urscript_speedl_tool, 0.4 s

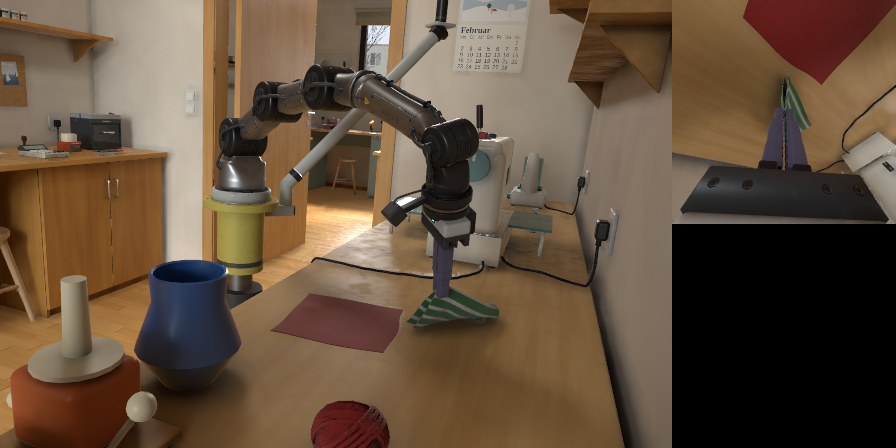R 179 261 748, 12 94 31, -27 -27 92, 3. Camera 341, 1 22 97, 100 -6 0

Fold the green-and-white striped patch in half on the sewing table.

speedl(in_tool([-0.038, 0.100, -0.095, 0.05, 0.35, 0.57]), a=5)
rq_move(242)
